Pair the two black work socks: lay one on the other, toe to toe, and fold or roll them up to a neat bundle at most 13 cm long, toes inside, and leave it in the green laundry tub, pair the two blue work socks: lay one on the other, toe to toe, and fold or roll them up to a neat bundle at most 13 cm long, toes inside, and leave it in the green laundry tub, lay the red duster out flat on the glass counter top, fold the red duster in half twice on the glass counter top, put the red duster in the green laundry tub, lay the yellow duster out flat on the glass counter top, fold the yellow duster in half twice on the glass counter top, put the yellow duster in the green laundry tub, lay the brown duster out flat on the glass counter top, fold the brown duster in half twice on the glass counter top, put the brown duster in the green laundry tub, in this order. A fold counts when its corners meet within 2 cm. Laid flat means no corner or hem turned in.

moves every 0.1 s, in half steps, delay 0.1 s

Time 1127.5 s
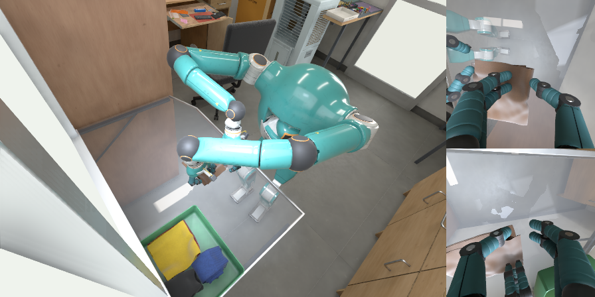C551 R527676370504595468564473428029t500476645i512522646m488522647e472608439 L502676354521596517432527432029t500524645i512478647m488478647e563605334

Rt500494502 L506500506
Rt500494502 L506500506
L506500506
Rt500495502
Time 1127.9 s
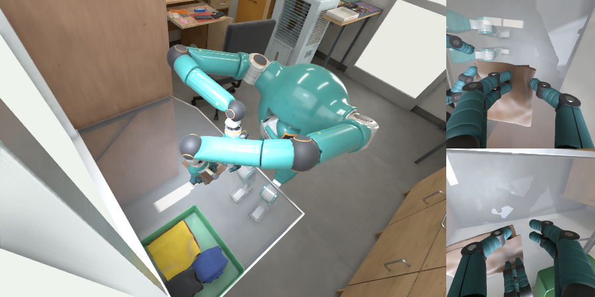C551 R527676370504595468564473428028t500477646i512522646m488522647e472608440 L504676355521596517432527432029t500524645i512478647m488478647e563604333

hold
hold
R499504501t500495501 L499496499
R499498501 L497492497
R500492500 L496488496
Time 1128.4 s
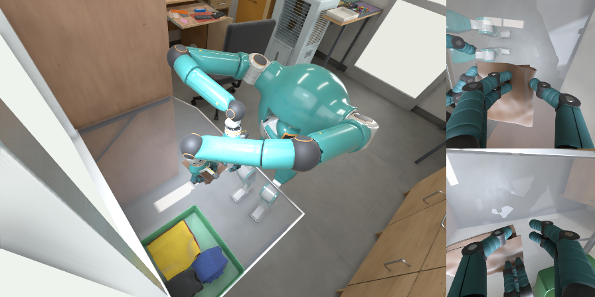C551 R527676370504595468563473428028t500477646i512522646m488522647e472607440 L504676356521596517432527432029t500524645i512478647m488478647e564604333

R501488501 L496488496
R501486501t500501500 L496488496
R497484503t500504499 L496490496500502500500
R486476520 L494490497499510504500
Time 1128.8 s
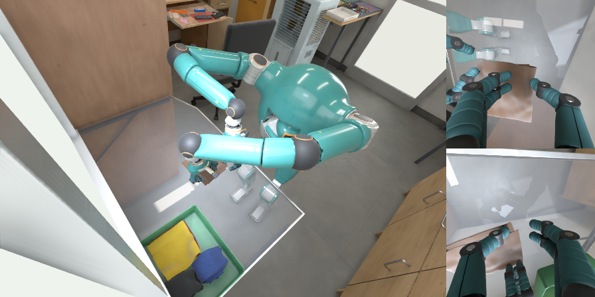C551 R527673370504595468563473428032t500473647i512522646m488522647e472606440 L503673355521596518432527432029t500524645i512478647m488478647e563603334

R477472534 L494492497499516507500
R483482526 L496494499500512506500
R494496509
hold
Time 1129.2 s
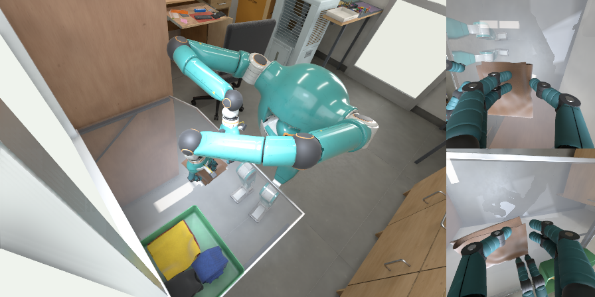C551 R523669375504594468563472428029t500476646i512522646m488522647e471604448 L502671354519597515426525438029t500524645i512478647m488478647e564602334

hold
R479488521507492504500 L499496499499510504500t500498500i500502500m500502500
R458478543511486508500 L496492496497520508500t500497499i500504499m500503499
R445474547516484510500 L494490497497524511500t500498500i500502499m500502500
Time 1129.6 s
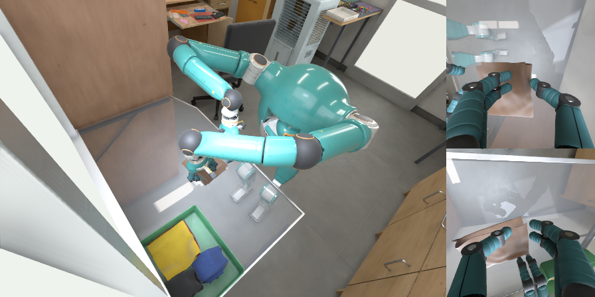C551 R520667378504596471567476429029t500476646i512522646m488522647e471602453 L502671354518597514422523441027t500523645i512479647m488479647e564601333

R441476543516482510500e506480548 L494490497497522511500t500497499i500503499m500503499
R435476534513480510500e506482551 L494492494499522510500t500500501i500499500m500500501
R431478527511478508500e504490547 L494492497499524510500t500498500i500502500m500502500
R427478520510478507500e504496538 L494494503500526508500t500501501i500499501m500499501
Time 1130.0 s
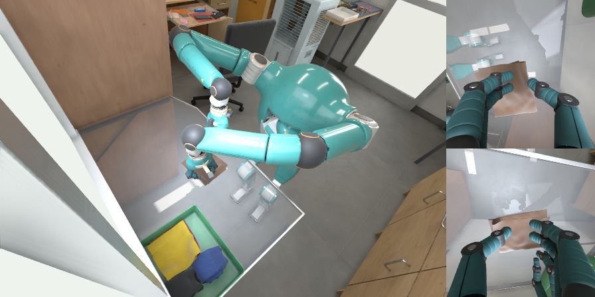C551 R509663386500598479576486436029t500476646i512522646m488522647e471599462 L501669353513599510413516453022t500520645i512481646m488481646e565599332

R427480517509478508500e504496533 L494496506500528506500m500499500
R427480517509478508500 L494498506500528506500i500499500
R427480514509476508500 L496498507499530504500
R428482513509476508500 L496498507499530504500
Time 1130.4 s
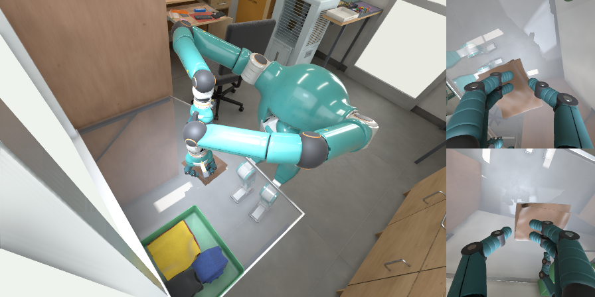C551 R491657391498599487587495451029t500476646i512522646m488522647e472598471 L499668354509599507404511475024t500521646i512480647m488480647e566598332

R425482510509478508500 L494498509500530506500
R425484507507480507500 L494498509501530504500
R425486504506480508500 L497500508501530504500
R425488502504478507500 L497500508499530504500
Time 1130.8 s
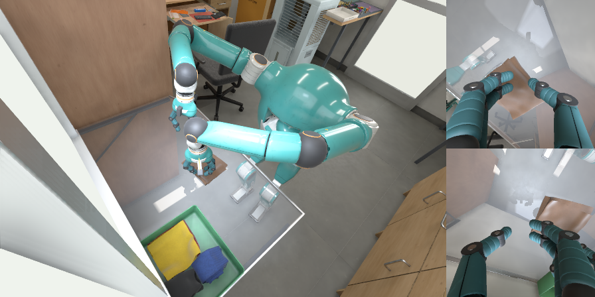C551 R477654393495599491593502464029t500476646i512522646m488522647e472599472 L498667355508600505400508494024t500521646i512480646m488480647e565598333

R426488497504478507500 L496498507499528504500e500492506
R426490497504480507500 L494498509500528506500
R426490497504480507500 L494498509500530506500
R426490497504480507500 L496500510501530504500
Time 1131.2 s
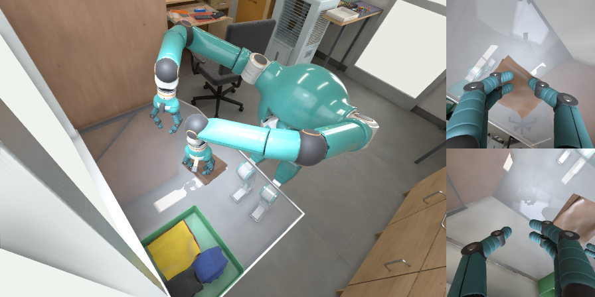C551 R461651393491599493598507479029t500476646i512522646m488522647e472599471 L497667357505600503401504516024t500521646i512480646m488480647e565597334

R432488497503482508500 L496500513500528503500
R456494499501488507500e500496492 L494504517499524504500
Re501492496 L494506520500520503500
L493506521499518501500
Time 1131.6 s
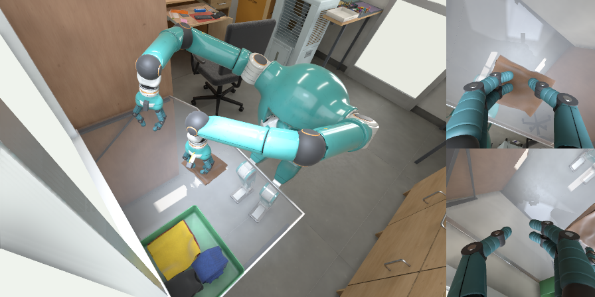C551 R447649393488599494599512492029t500476646i512522646m488522647e472600468 L496667360503600502407502536024t500521646i512480646m488480647e564598334

L493508524499516501500
R500500500 L493508527499516501500
L492508525500516503500
L492508525500516503500
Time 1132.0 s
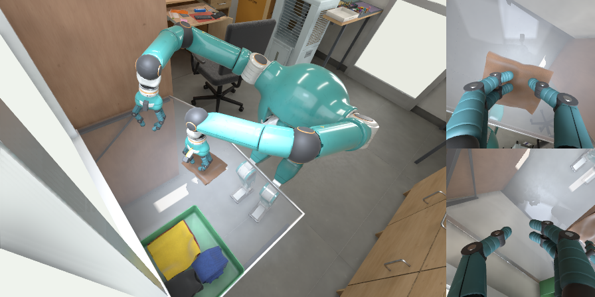C551 R447649393487599494599512492029t500476646i512522646m488522647e472599468 L494669365502600501412501548024t500521646i512480646m488480647e562599337

L493510524500518500500
L493510524500518500500
L493508524499516501500
L493508524500516503500
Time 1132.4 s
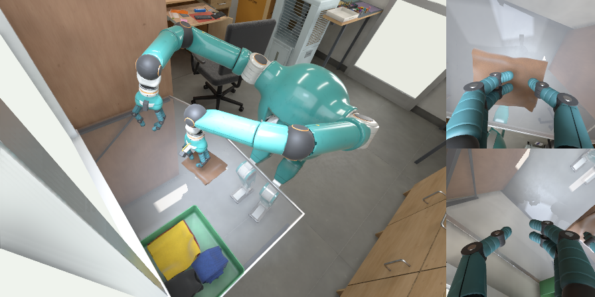C551 R447649393487599494599513492029t500476646i512522646m488522647e472599468 L493671370501600501419501559024t500521646i512480646m488480647e560601341

L493508524500516503500
L497506514500510500500
hold
L500500500500500500500
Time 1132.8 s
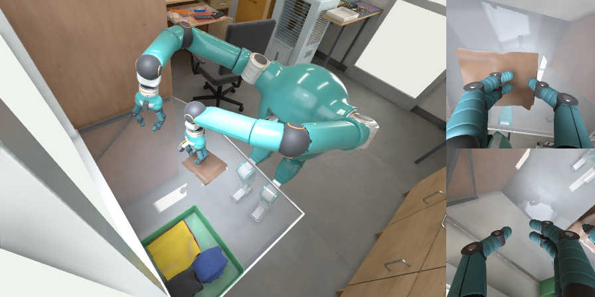C551 R447649393487599494599513492029t500476646i512522646m488522647e472599468 L491672375500600500426500567024t500521646i512480646m488480647e558602343

hold
L500500500
L503504506500498500500
L506508511500496500500
L509510514500496500500
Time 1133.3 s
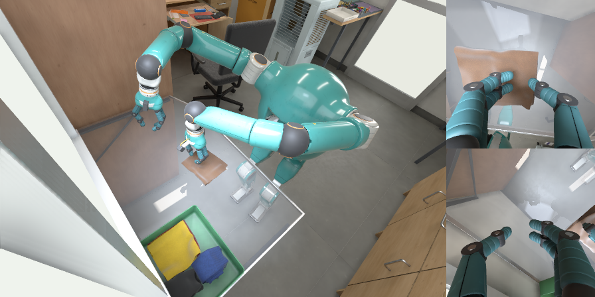C551 R447649393487599494599512492029t500476646i512522646m488522647e472599468 L492673376500600500425500566024t500521646i512480646m488480647e558602343

L509510514500496500500
L506508508
L503510503
L500510500
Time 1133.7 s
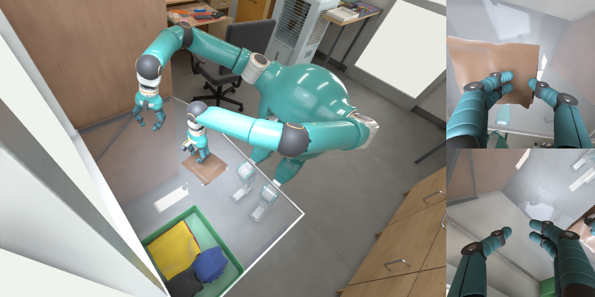C551 R447649393487599494599512492029t500476646i512522646m488522647e472599468 L493675378500600500424500565024t500521646i512480646m488480647e558603343

L500510500
L500510500
L500508500
L500508500
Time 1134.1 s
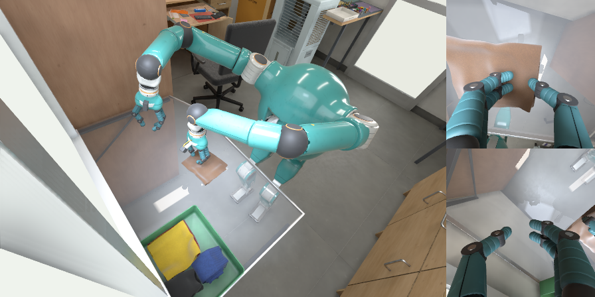C551 R447649393487599494599512492029t500476646i512522646m488522647e472599468 L493677378500600500424500565024t500521646i512480646m488480647e558604343

L500508500
hold
hold
Li500499501
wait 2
Lt500495500i500504501m500504501
Li500504500
Lt500495500i500505500m500505500
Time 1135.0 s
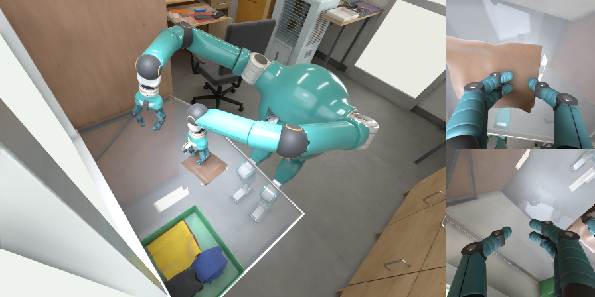C551 R447649393487599494599513492029t500476646i512522646m488522647e472599468 L493677378500600500424500565022t500520646i512481647m488481646e558604343

Lt500495500i500505500m500505500
Lt500494500m500505500
Lt500494500i500505500m500505500
Lt500494500i500505500m500505500
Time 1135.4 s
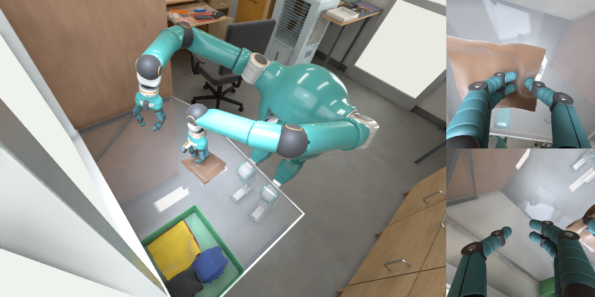C551 R447649393487599494599513492029t500476646i512522646m488522647e472599468 L493677378500600500424500565011t500514646i512486646m488486647e558604343

Lt500494500i500505500m500505500
Lt500494499i500505500m500505500
Li500505500m500506500
Lt500499499i500506499m500506499
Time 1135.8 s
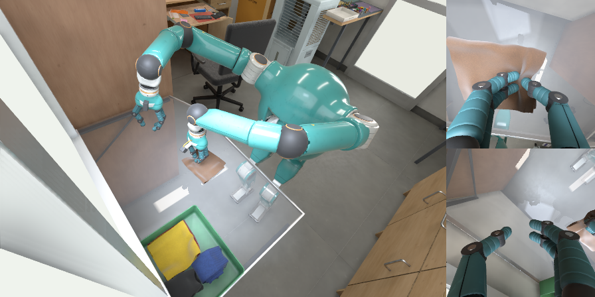C551 R447649393487599494599513492029t500476646i512522646m488522647e472599468 L493677378500600500424500565002t500509646i512490647m488490647e558604343

Li500506499m500506499
Li500502499m500506499
Lm500506500
Lt500495498i500504499m500503499
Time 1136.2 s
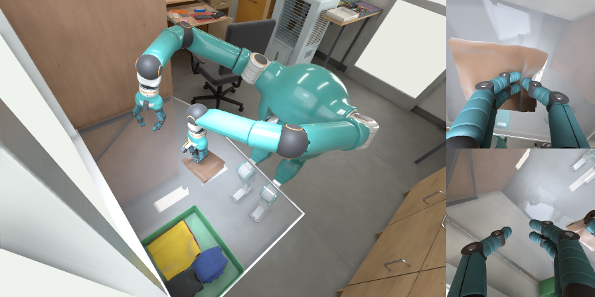C551 R447649393487599494599513492029t500476646i512522646m488522647e472599468 L493677378500600500424500565000t500510646i512493647m488495647e558604343

Lt500486494i500511496m500509495
Lt500478488i500517492m500515491
Lt500476486i500519490m500517490
Lt500477487i500517491m500517491
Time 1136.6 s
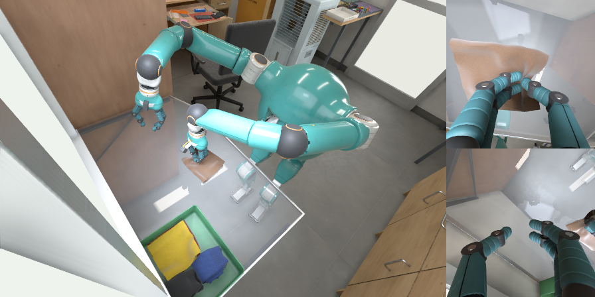C551 R447649393487599494599513492029t500476646i512522646m488522647e472599468 L493677378500600500424500565000t500509645i512495646m488496646e558604343

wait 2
L500504500
L501500499
L503496500
L501492499
L500492500
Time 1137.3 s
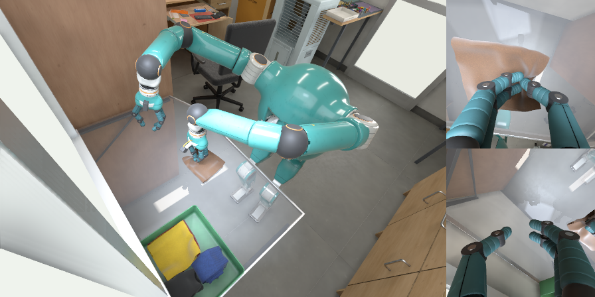C551 R447649393487599494599512492029t500476646i512522646m488522647e472599468 L493677378500600500424500565000t500508645i512497645m488496646e558604343

L500490500
L503484497
L506476494
L507474496
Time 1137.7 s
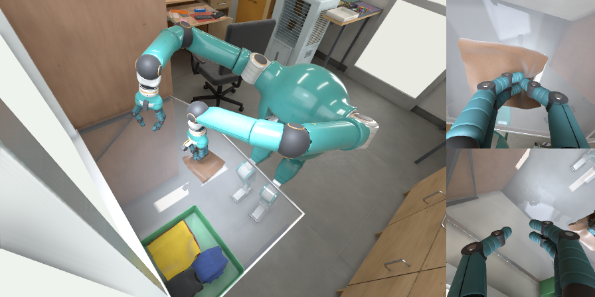C551 R447649393487599494599512492029t500476646i512522646m488522647e472599468 L494673377500600500424500565000t500507645i512497645m488496646e559601342

L507474496
L506474494
L504476496
L503486497
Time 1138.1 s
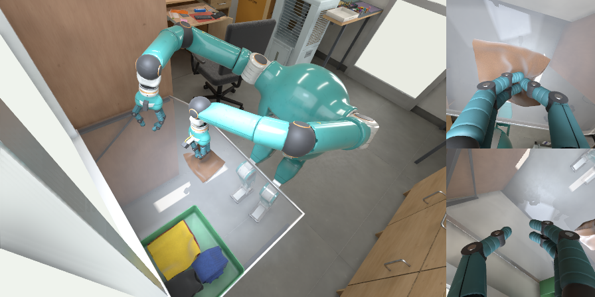C551 R447649393487599494599512492029t500476646i512522646m488522647e472599468 L495668376500600500424500565000t500507645i512497645m488496646e560599341

hold
L500500500
L500500500
hold
L497506503
L494514506
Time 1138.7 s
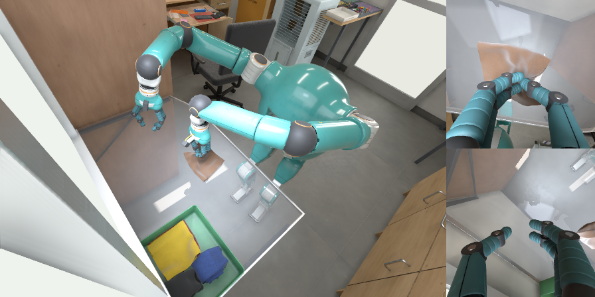C551 R447649393487599494599512492029t500476646i512522646m488522647e472599468 L495667376500600500424500565000t500507645i512497645m488496646e561598341

L493518507
L492518506
L493518507
L494516506
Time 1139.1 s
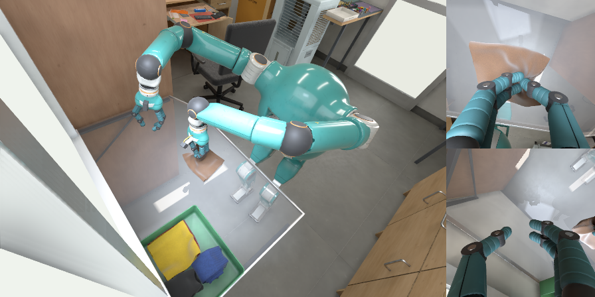C551 R447649393487599494599513492029t500476646i512522646m488522647e472599468 L494671378500600500424500565000t500507645i512497645m488496646e559600343

L493514504
L492514506
L493514507
L494512506
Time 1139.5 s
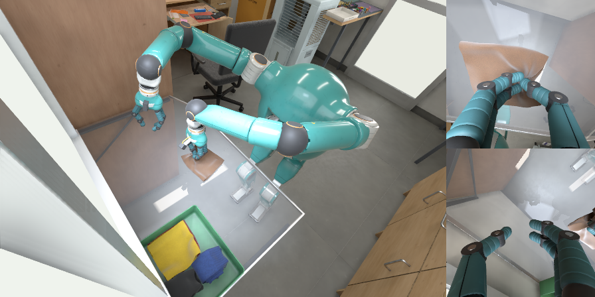C551 R447649393487599494599513492029t500476646i512522646m488522647e472599468 L492674379500600500424500565000t500507645i512497645m488496646e558602345

L494512506
L494512506
L496508504
hold
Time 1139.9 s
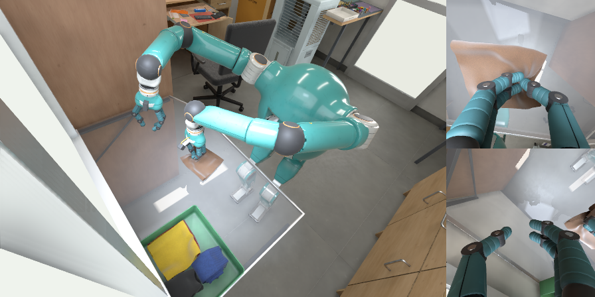C551 R447649393487599494599513492029t500476646i512522646m488522647e472599468 L491676380500600500424500565000t500507645i512497645m488496646e557604346

L500502500
hold
Lt500479488m500517491
L499502501t500489493i500505496m500507495
L497502503t500508499i500487501m500489500
L496502504t500522501i500477502m500482501
L494500506t500524502i500477502m500478502
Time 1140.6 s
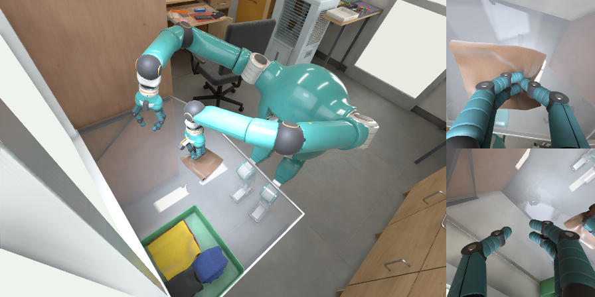C551 R447649393487599494599513492029t500476646i512522646m488522647e472599468 L491676380500600500424500565000t500508644i512495645m488494645e556605347

L494498503t500516501i500483501m500482501
L494498503m500490500
L496500504
L496500504i500499500
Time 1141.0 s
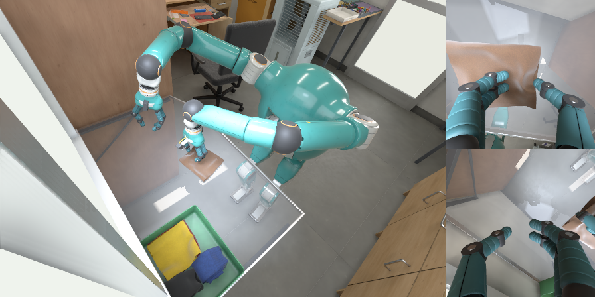C551 R447649393487599494599513492029t500476646i512522646m488522647e472599468 L490676381500600500424500565042t500531645i512472647m488472647e556605348

L496500504
L496500504
L496500504
L496500504
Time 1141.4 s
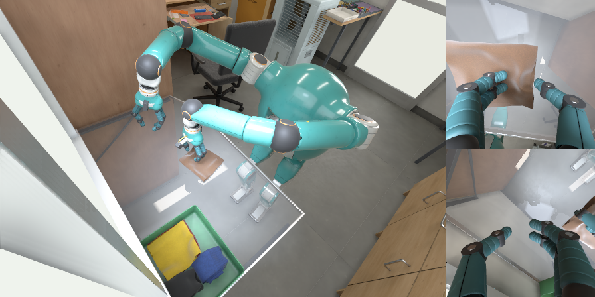C551 R447649393487599494599513492029t500476646i512522646m488522647e472599468 L489676382500600500424500565044t500531645i512470647m488470647e555606350

L496500504
L494500503
L494500503
L496500504
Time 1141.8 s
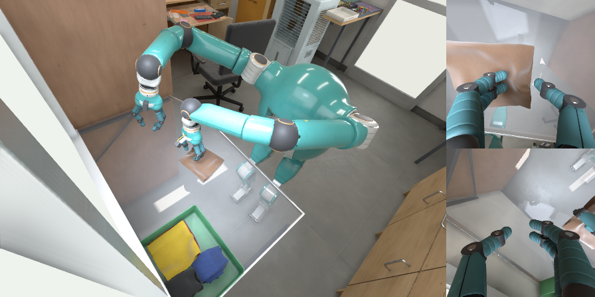C551 R447649393487599494599513492029t500476646i512522646m488522647e472599468 L488676383500600500424500565044t500531645i512470647m488470647e555606351

hold
hold
hold
L503500497499498499500
L506500497496496496500
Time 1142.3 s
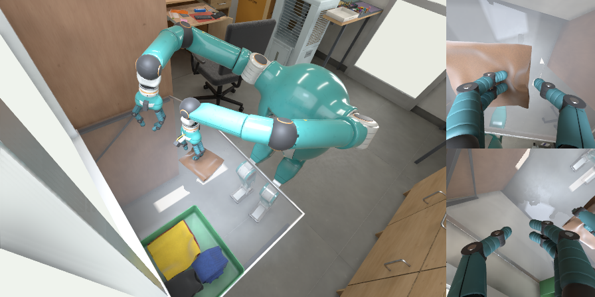C551 R447649393487599494599512492029t500476646i512522646m488522647e472599468 L487676383500600500424500565044t500531645i512470647m488470647e554607352

L507498499494494494500
L507500499494496494500
L506504497
L501506499
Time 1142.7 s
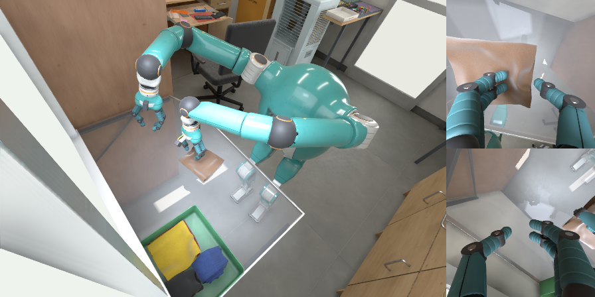C551 R447649393487599494599512492029t500476646i512522646m488522647e472599468 L489676383504600497422505562044t500531645i512470647m488470647e554606354

L499506499500498500500
L500508500
L501508501
L500506500
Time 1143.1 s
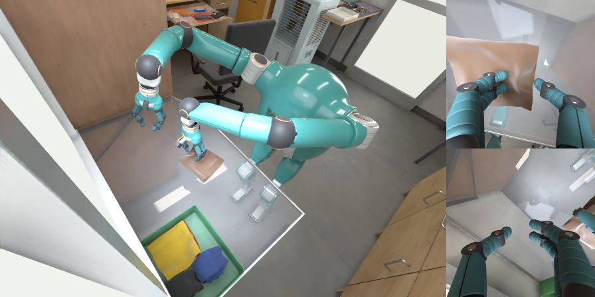C551 R447649393487599494599512492029t500476646i512522646m488522647e472599468 L489677382504600496421506561044t500531645i512470647m488470647e554607354

hold
hold
Lt500500501
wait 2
Li500500499
Lt500495500i500506500m500505500
Li500505500
L503508500t500494500i500505500m500505500
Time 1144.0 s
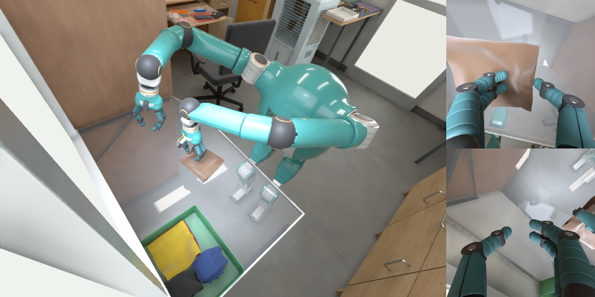C551 R447649393487599494599513492029t500476646i512522646m488522647e472599468 L489677383504600497421505561042t500530646i512471646m488471647e554607354

Lt500494500i500505500m500505500
Lt500495500i500505500m500505500
L501506499t500495500i500505500m500505500
Lt500495500i500505500m500505500
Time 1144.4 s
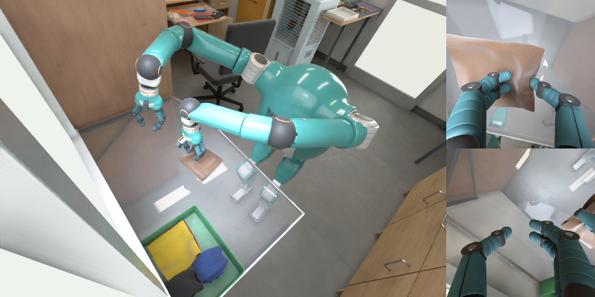C551 R447649393487599494599513492029t500476646i512522646m488522647e472599468 L489677383504600497421505561029t500523646i512478646m488477647e554607354

Lt500495500i500505500m500505500
Lt500495500i500505500m500505500
Lt500495500i500504500m500505500
Lt500495500i500504500m500504500
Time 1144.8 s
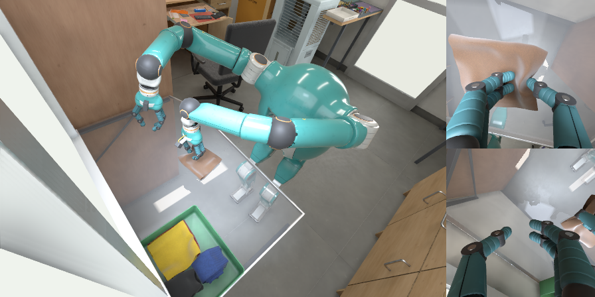C551 R447649393487599494599513492029t500476646i512522646m488522647e472599468 L489677382504600496421505561018t500518646i512483646m488483646e554607354

Lt500495500i500504500m500504500
Lt500495500i500504501m500504501
Lt500494499i500504500m500504500
Lt500494499i500505500m500505500
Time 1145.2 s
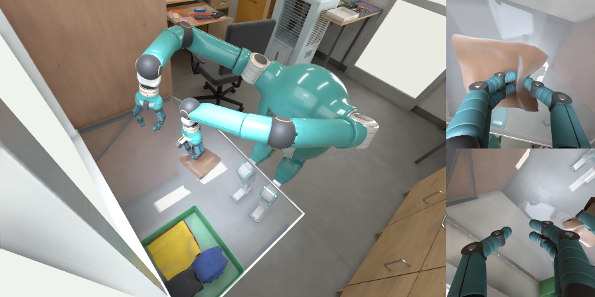C551 R447649393487599494599513492029t500476646i512522646m488522647e472599468 L489677382504600496421506561010t500513646i512487647m488486647e554607354

Lt500494500i500506500m500506500
Lt500499500m500503500
Li500507499m500501499
Lt500496498i500503498m500504498
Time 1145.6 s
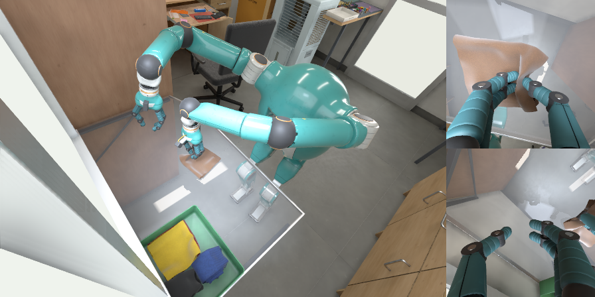C551 R447649393487599494599513492029t500476646i512522646m488522647e472599468 L489677382504600496421506561006t500512647i512490648m488488648e554607354

Lt500487494i500508496m500510496
Lt500479489i500514493m500516493
Lt500474486i500519491m500520491
hold
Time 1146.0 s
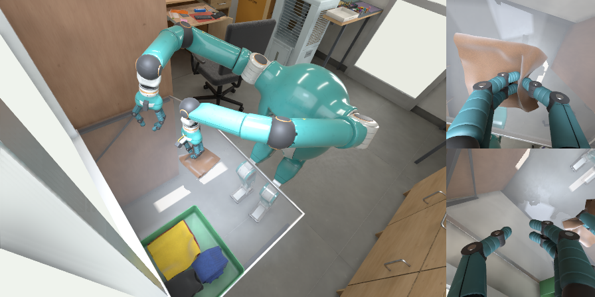C551 R447649393487599494599513492029t500476646i512522646m488522647e472599468 L489677382504600496421505561001t500510646i512492646m488491646e554607354

Li500518492
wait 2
L503504500
L503500500
L501496499
L500492500
L500488500
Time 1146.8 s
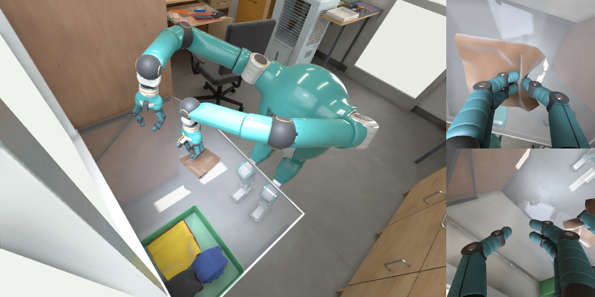C551 R447649393487599494599512492029t500476646i512522646m488522647e472599468 L489676382504600496421506561001t500510646i512491646m488492646e554607353

L501486499
L506482497501500501500
L508476494503500503500
L507472493503500503500e513474482
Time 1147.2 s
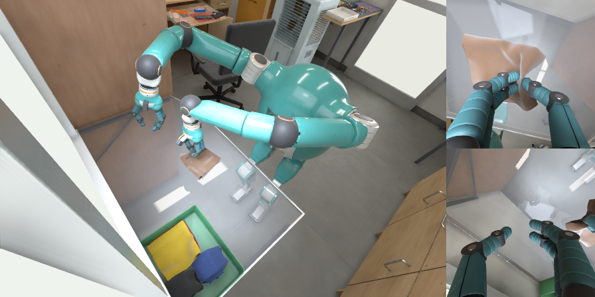C551 R447649393487599494599512492029t500476646i512522646m488522647e472599468 L490673382503600497421505561001t500510646i512491646m488492646e554605352

L507470493503500503500e513474484
L508470494504500504500e513472482
L510468493e517478477
L510466490501502501500e515480482
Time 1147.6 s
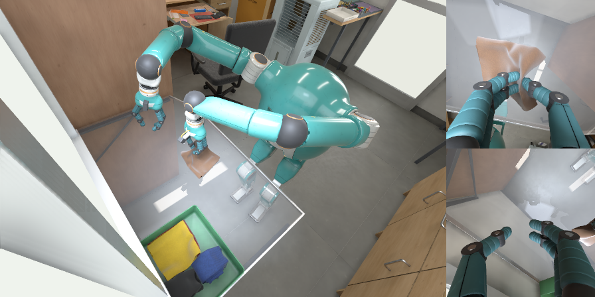C551 R447649393487599494599513492029t500476646i512522646m488522647e472599468 L491667381500600499421501561001t500510646i512491646m488492646e557599348

L511462489
L511456489
L513460487
L511460486
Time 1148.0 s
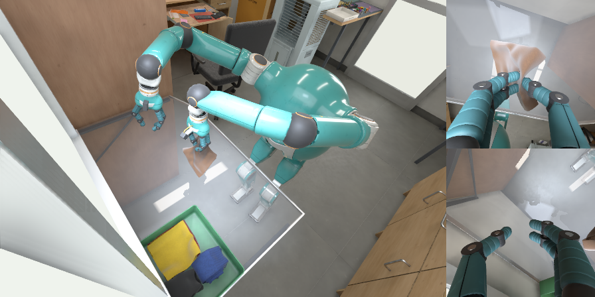C551 R447649393487599494599513492029t500476646i512522646m488522647e472599468 L494658378500600500422500562001t500510646i512491646m488492646e560594345

L511458486
L513458487
L513460487
L510460487
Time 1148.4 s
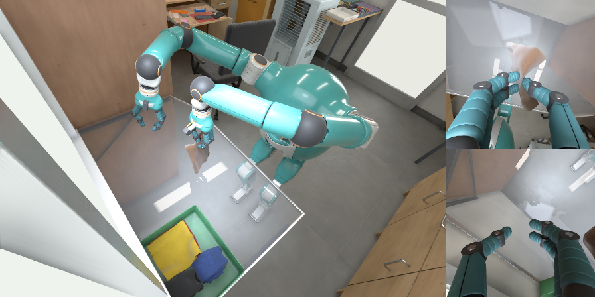C551 R447649393487599494599512492029t500476646i512522646m488522647e472599468 L497649375500600500422500562001t500510646i512491646m488492646e563590342

L510462487
L507476493
L503492497
hold
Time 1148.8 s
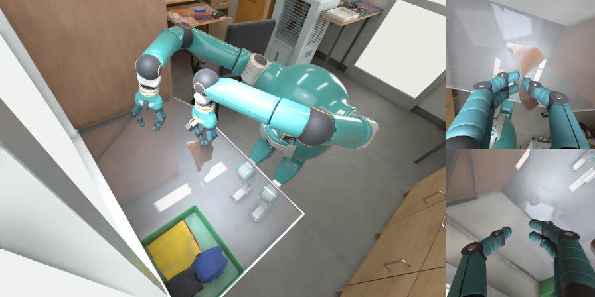C551 R447649393487599494599512492029t500476646i512522646m488522647e472599468 L498643373500600500422500562001t500510646i512491646m488492646e566586341

hold
hold
hold
hold
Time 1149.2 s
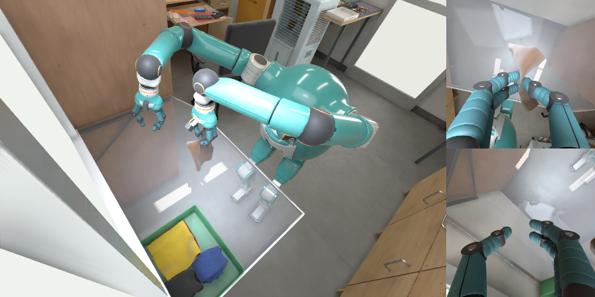C551 R447649393487599494599512492029t500476646i512522646m488522647e472599468 L498643373500600500422500562001t500510646i512491646m488492646e566586341

hold
hold
hold
hold
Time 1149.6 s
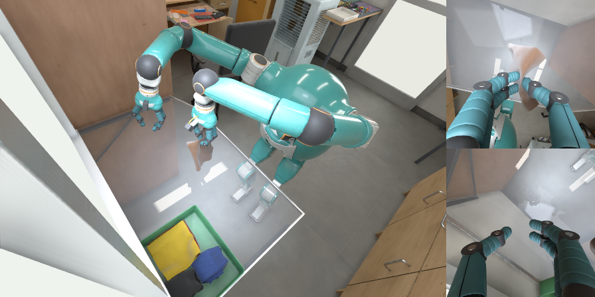C551 R447649393487599494599512492029t500476646i512522646m488522647e472599468 L498643373500600500422500562001t500510646i512491646m488492646e566586341

hold
hold
L500492483499512501500
L498486465497526503500
L498484456496532504500
